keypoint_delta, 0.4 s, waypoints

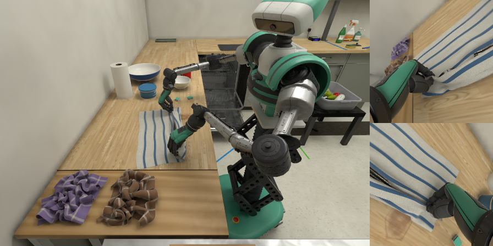R -93 617 1028, 43 90 6, -89 43 -12, 0, tips 15 40 124, 21 53 126, 4 48 126, -12 47 122, -28 49 109. L -34 621 687, 0 100 1, 99 0 13, 2, tips 16 -57 118, 21 -72 129, 5 -75 131, -12 -68 127, -32 -69 113. Base. Camera 1557, -1 57 82, 100 1 0

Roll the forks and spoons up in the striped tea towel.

R500500500t502519492i499487494m501493497r500501500l500500500 L500500500504500500495500499t501495497i500495500m500485501r500485502l501487499
